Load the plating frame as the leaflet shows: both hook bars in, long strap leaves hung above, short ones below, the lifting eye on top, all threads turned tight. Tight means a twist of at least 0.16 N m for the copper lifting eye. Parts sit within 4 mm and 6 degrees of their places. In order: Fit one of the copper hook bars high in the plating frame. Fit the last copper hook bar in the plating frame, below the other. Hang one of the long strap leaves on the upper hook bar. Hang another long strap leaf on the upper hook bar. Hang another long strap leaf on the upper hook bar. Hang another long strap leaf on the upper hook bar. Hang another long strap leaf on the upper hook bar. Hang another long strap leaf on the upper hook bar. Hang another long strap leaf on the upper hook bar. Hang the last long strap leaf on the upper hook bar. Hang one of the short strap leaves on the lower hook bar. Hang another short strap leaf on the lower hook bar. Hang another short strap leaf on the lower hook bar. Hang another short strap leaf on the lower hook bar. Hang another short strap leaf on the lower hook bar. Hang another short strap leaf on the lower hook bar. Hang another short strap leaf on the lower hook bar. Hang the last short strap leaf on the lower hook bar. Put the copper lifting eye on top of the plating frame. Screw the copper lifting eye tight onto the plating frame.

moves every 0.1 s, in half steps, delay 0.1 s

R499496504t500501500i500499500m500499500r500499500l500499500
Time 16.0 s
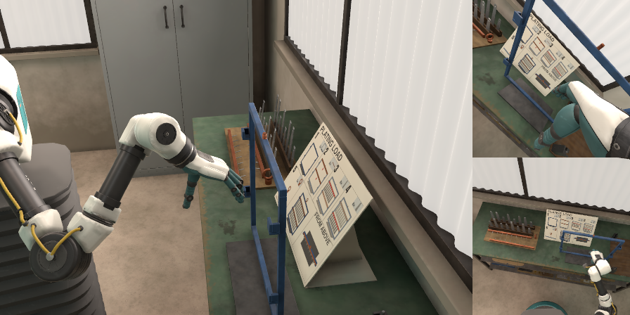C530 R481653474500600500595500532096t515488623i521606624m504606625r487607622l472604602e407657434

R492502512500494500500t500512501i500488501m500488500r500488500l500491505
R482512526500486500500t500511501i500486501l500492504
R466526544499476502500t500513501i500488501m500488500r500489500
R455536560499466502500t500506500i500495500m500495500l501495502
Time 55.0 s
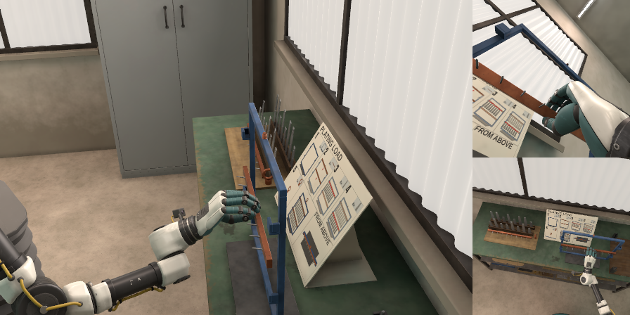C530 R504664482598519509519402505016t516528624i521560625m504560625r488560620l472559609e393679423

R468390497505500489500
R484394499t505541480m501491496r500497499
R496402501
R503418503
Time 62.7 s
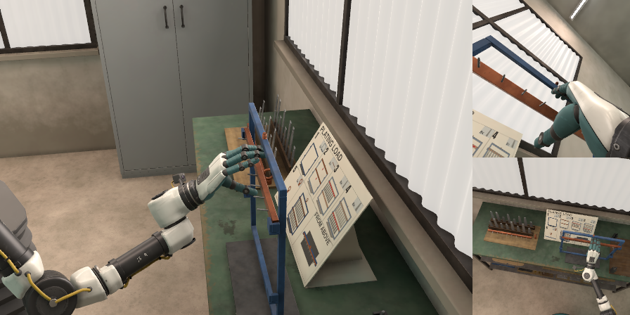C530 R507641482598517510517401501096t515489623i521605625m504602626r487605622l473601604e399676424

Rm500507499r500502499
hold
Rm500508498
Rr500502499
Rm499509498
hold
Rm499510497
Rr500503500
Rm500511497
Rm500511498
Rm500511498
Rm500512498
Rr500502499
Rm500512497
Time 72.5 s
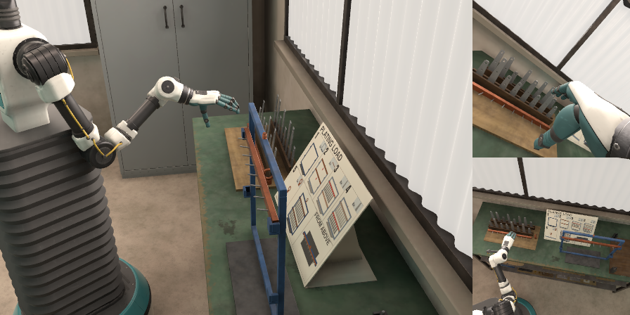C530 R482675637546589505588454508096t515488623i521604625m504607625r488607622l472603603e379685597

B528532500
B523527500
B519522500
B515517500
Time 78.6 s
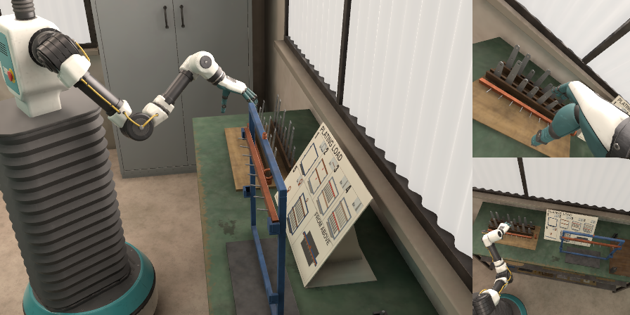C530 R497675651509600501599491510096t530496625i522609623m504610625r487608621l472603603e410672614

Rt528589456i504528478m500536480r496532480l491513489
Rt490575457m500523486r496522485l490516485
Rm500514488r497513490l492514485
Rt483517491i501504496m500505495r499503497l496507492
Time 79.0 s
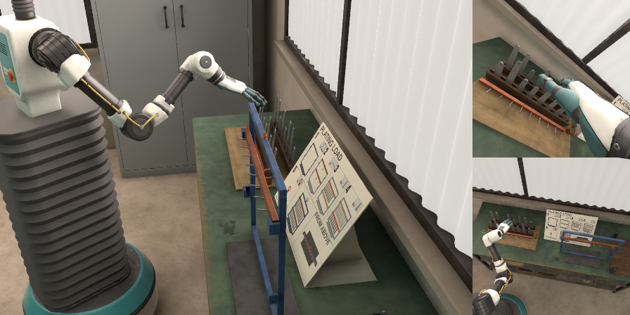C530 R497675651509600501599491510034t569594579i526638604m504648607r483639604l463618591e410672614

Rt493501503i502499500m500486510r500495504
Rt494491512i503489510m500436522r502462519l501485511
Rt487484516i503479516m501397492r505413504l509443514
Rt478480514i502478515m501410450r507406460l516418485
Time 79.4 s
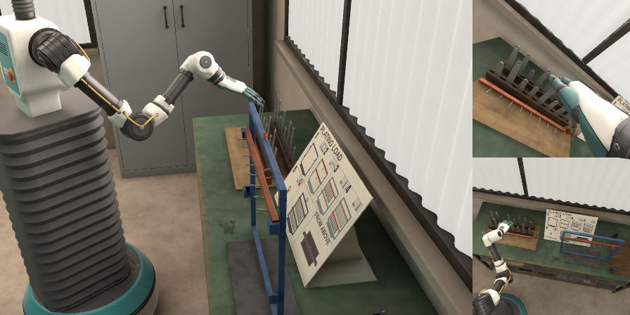C530 R497675651509600501599491510009t555597584i528633608m504609625r484616617l461612596e410672614

Rt480485507i500482509m501454444r506439440l515437455
Rt489491505i500492503r502484455l509475456
Rt497497501i500498500r500500484l504498480
Rt499498501i500502498m500501494r500501494l501500495
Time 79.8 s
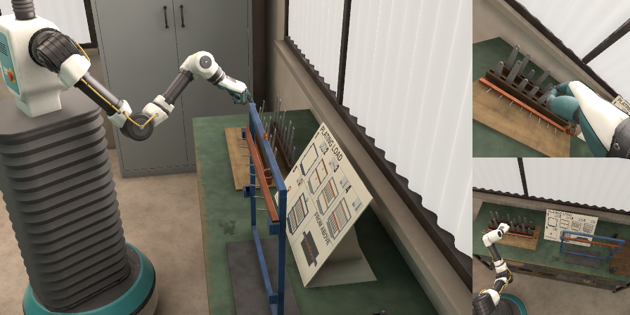C530 R497675651509600501599491510000t533579595i528607624m505539569r490536563l478537559e410672614

R498504501t500499499r500501496l500501496
R498526499i500504497r500500498l500501497
R500556500i501504497r500501499
R502586501500502500500t499500500
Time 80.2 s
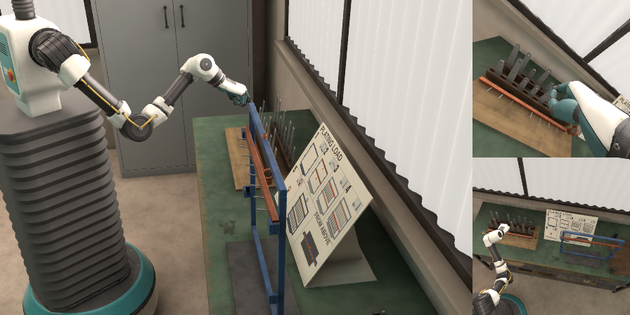C530 R497679651509600501599491510000t533578595i528606624m505540564r490537559l478538555e409673614

R502602501
R504608499500502500500
R508598500
R510582501
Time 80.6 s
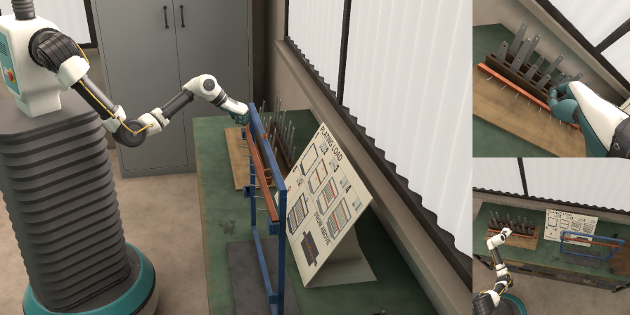C530 R498699651508600501599492509000t532578595i529606624m505540564r490538558l478538555e403677612

R510558501
R506532500
R502512501
hold
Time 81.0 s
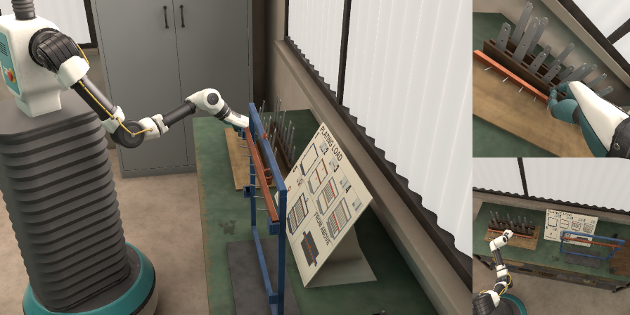C530 R500710651508600501599492509000t532578595i529606624m505540564r490538558l478538555e401678612

hold
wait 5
R498510499
R500524500
R500532500
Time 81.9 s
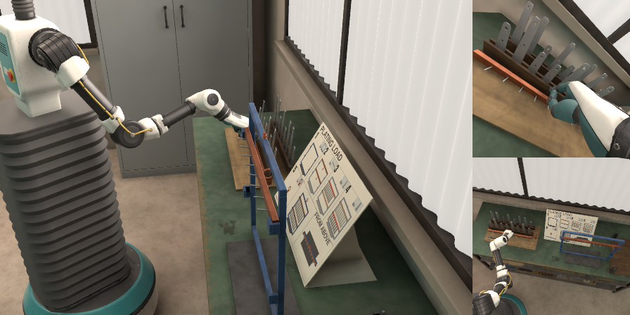C530 R500711651509600501599491509000t532578595i529606624m505540564r490538558l478538555e401678613

R500528500
R500528500
R498526499
R494524500499500498500i500503497
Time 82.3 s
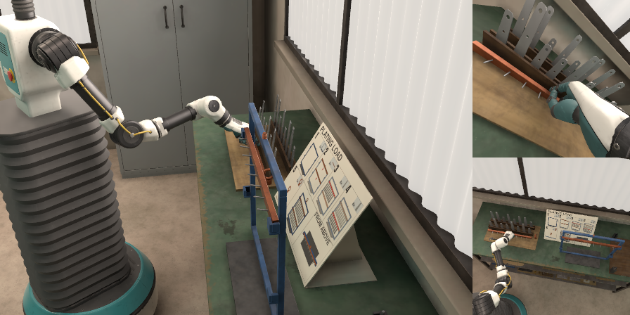C530 R501717651508600501599492509000t532578595i529607624m505540564r490538558l478538555e400678613

R487522500499500496500i500503497
R484518499500500492500
R482508499501500490500i500500499
R478504498501500490500i500499500
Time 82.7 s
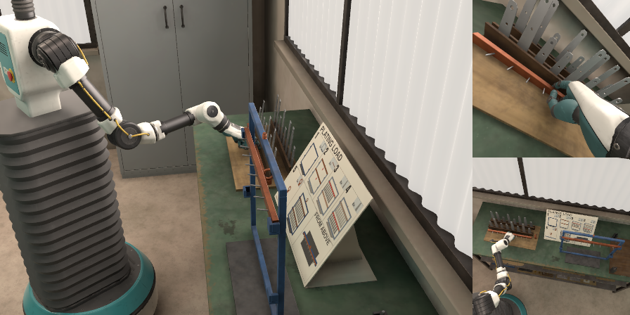C530 R500722651512599501599488509000t532578595i529613620m505540564r490538558l478538555e398680613

R475504499501500490500i500495502
R475504499501500490500i500494502
R477506499501500490500i500492503
R477508499500500492500
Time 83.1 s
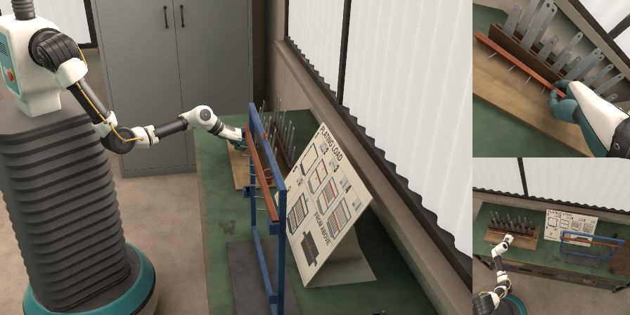C530 R497722651519598502598481509000t532578595i529615618m505540564r490538558l478538555e392682610

R478508498500500492500i500490504
R478508498500500492500i500489505
R478506498498500491500i499488505
R485492500499500496500i499488505
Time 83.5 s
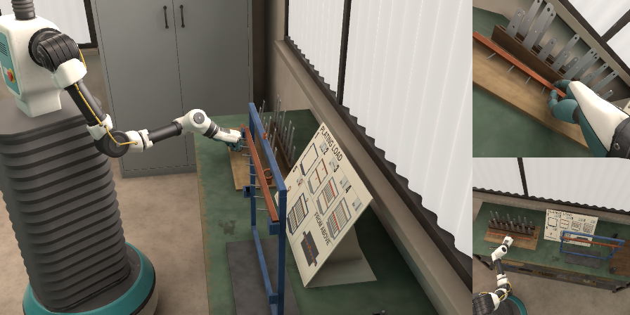C530 R494723651526597502596474508000t532578595i530616618m505540564r490538558l478538555e387684608

R496474499499500502500i499488505
R510444501498500512500i499491504
R516422503498500520500i499493503
R516422503498498522500i500499500
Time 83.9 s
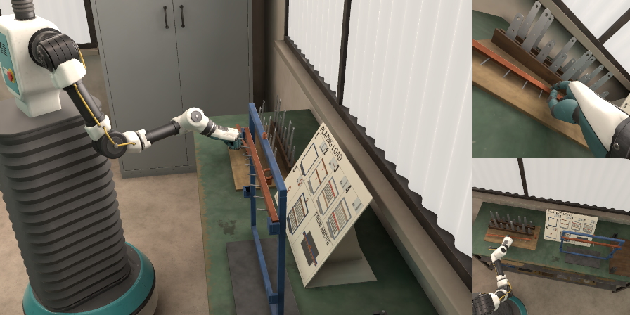C530 R493720650525597502596475508000t532578595i529606623m505540564r490538558l478538555e387684608

R510442503499498518500i500504498
R506466502i500506498
hold
R498494499
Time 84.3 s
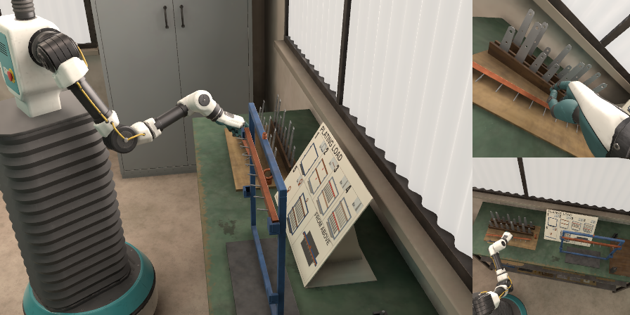C530 R496708651514599501599486509000t532578595i529608622m505540564r490538558l478538555e396681610

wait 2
R498496501t500498502m500500501
Rt499484516i498499501m500498512r500498505l500499501
Rt494457530i495498502m500510541r500499529l502496514
Rt489432528i494496502m499541556r497526557l500506540
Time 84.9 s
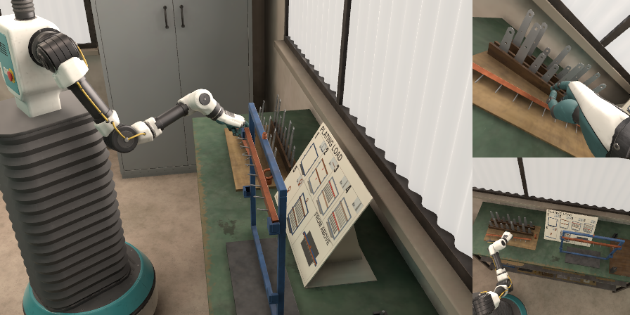C530 R496708651514599501599486509000t532575599i528610622m505539567r490537560l478537555e396681610

Rt486429513i495496502m499565546r497560556l496540551
Rt488449499m499555520r497569531l491569531
Rt493473495m499528503r500546506l496555509
Rm500511499r500519498l497527496
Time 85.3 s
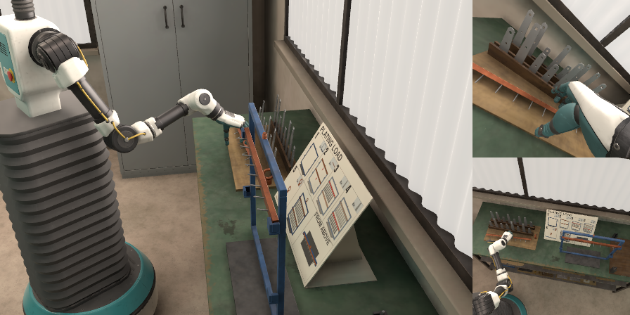C530 R496708651514599501599486509088t518498626i522606624m504596626r487588624l476573609e396681610

Rl500508497
R499496502t499510501i500495501m500494499r500495500l500498501
R512500508499496502500t499517502i500488501m500489500r500489500l500490504
R526502516498490506500t500516501i500486501m500488500r500489500l500490504
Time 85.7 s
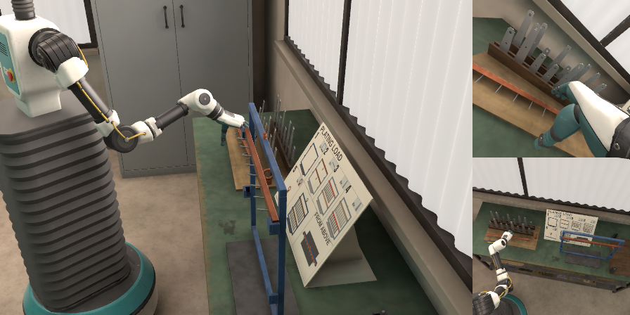C530 R496708651514599501599486509096t515490623i521604625m504604625r487605622l472600605e396681610

R534504520498488506500t500512500i500489500m500487500r500489500l500492503
R531504522498490506500t500511500i500489500m500488500r500489500l500486501
R521502515499492504500t500513500i500489500m500488500r500489500l500486501
Rt500513500i500489500m500488500r500489500
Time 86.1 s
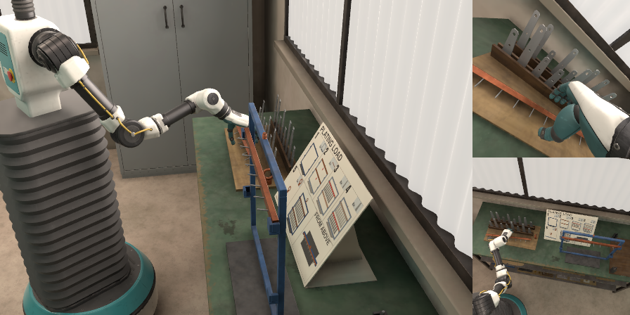C530 R502710654510600501598490516063t515509624i521588626m504587625r487590622l472586610e402677614

R500496500i500489500m500489500r500488500
Rt500507499i500495500m500497500r500492500
Rt500501500i500496500m500496500l500498500
Rt501510498i499493499m500496499r500497500
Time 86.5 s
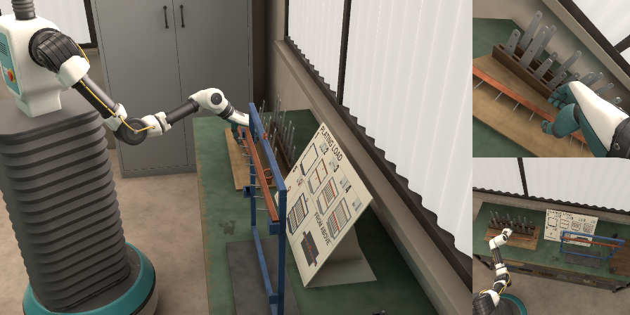C530 R503710655509600501598491518038t515522624i521574626m504575625r487576622l472576610e403676615

Rt502522494i499486497m500492498
Rt500498500i500500499m500499500
Rt499490502i500505501m500502501
hold
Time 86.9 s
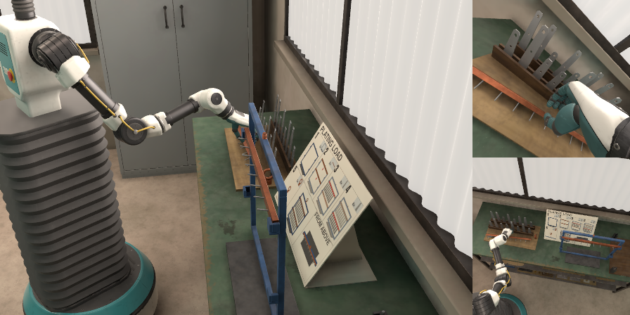C530 R503710655509600501598491518016t516536621i521565624m504569624r487573622l472575610e403676615

hold
hold
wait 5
R501500504499502504500
R504506507499504510500
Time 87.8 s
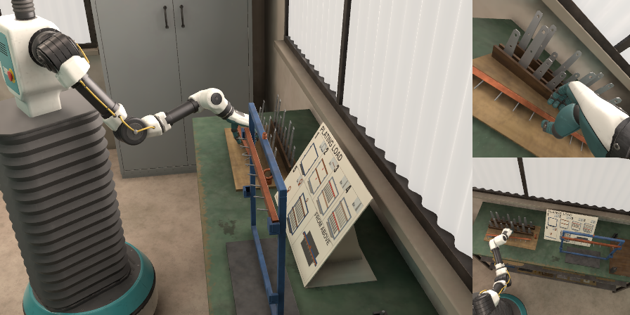C530 R503710655509600501598491518035t515522624i521572626m504572625r487573622l472575610e403676615

R506514508498504512500
R504524507498504512500
R499530504
R496530501
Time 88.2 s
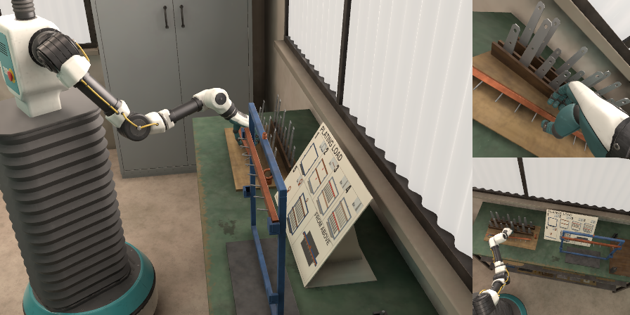C530 R504713656502600500599498515035t515522624i521572626m504572625r487573622l472575610e406674619

R486524498
R480510496
R485488500
R496470501
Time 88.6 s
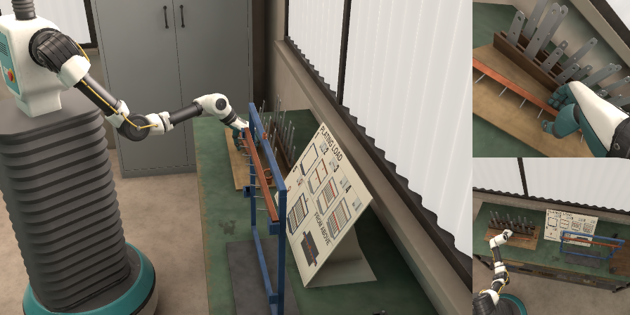C530 R502718656501600500599499515036t515522624i521573626m504573625r487573622l472575610e405675619

R502460501
R504458499
R500470500
hold
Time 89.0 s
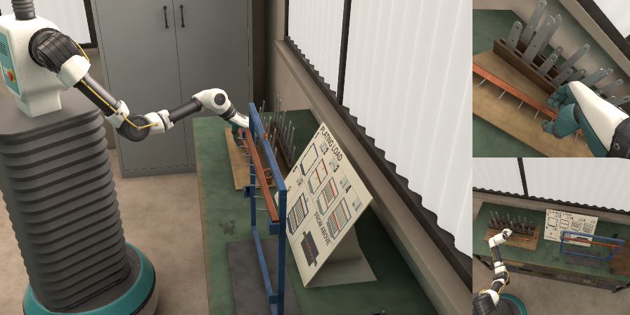C530 R502712656501600500599499515036t515522624i521572626m504573625r487573622l472575610e406674618

R498494501
hold
hold
R499494498500494494500t500506500i500494500m500495500r500494500l500496500
R499492496501488490500
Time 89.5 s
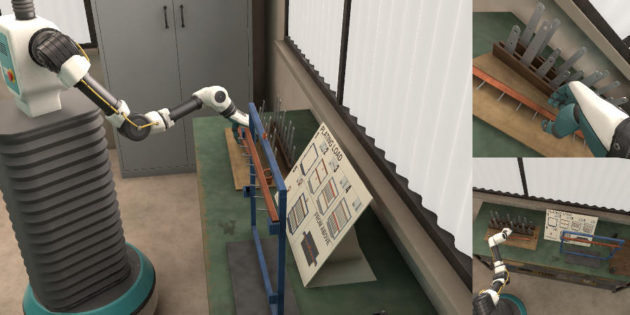C530 R503711656501600500599499515036t515522624i521572626m504573625r487573622l472575610e406674619

R500490494502486488500m500495500l500496500
R499490496503486489500t501509498i500495499m500497499l500497500
R499490498502490492500t500500499i500499500m500499500
Rt500499500m500499500
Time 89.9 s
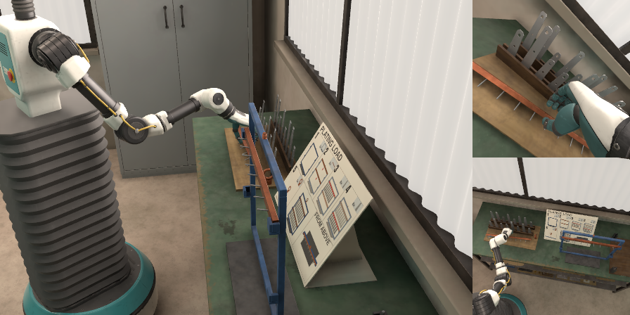C530 R503710656508600501597492523022t515529624i521566625m504567625r487567622l472570610e404676615

hold
hold
hold
R499496502499506504500t500493500i500507500m500506500r500506500l501506500
R503494505500512508500
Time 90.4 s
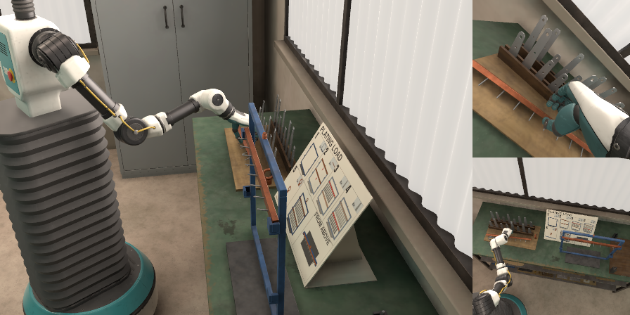C530 R503710655509600502596491525023t515528624i521566626m504566625r487567622l472569610e404676614

R504492507498514512500
R502494507498514512500m500502500
R501494504498510508500
hold
